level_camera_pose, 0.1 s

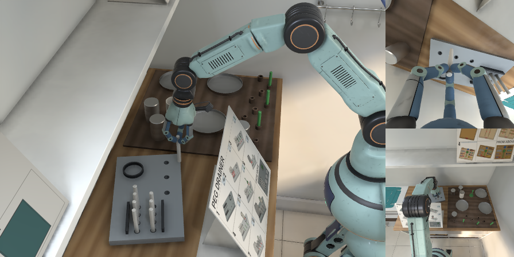R -64 981 1142, -12 99 4, -22 1 -97, 5, tips 0 -11 144, 9 5 144, -9 6 144. Base. Camera 1148, -1 64 77, 100 2 0
R484745535488599504478501403005t500500500i500500500m500500500 B500500500

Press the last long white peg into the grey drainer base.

R478746523488599502486501401023t500522486i472483474m530483473
